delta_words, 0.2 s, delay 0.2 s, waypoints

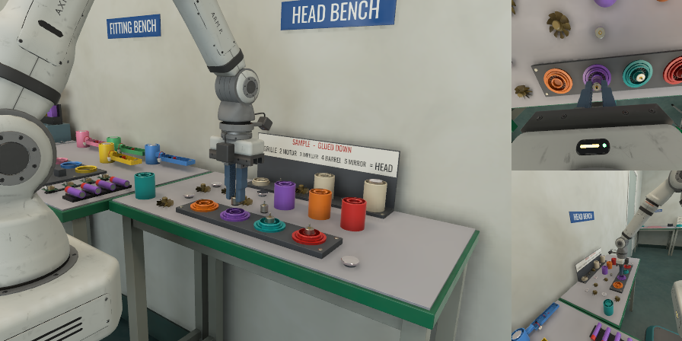R -37 254 807, -1 100 -1, 79 0 -61, 16. Camera 315, 0 24 97, 100 -2 0

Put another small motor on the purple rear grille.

R down 8 tipaway 0 close 16
